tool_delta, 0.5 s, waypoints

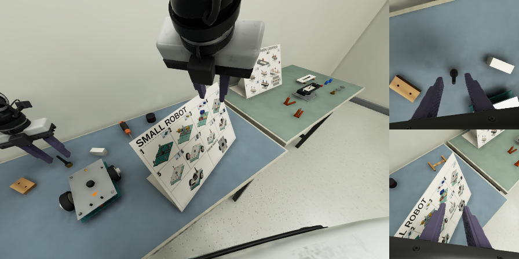R 44 166 283, 18 82 54, 95 0 -31, 38. L -546 447 285, 0 100 0, 89 0 46, 48. Base. Camera 1368, 0 72 70, 100 0 0

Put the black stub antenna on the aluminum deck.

R500500500500500500501 L500500556500500500500 B500500500
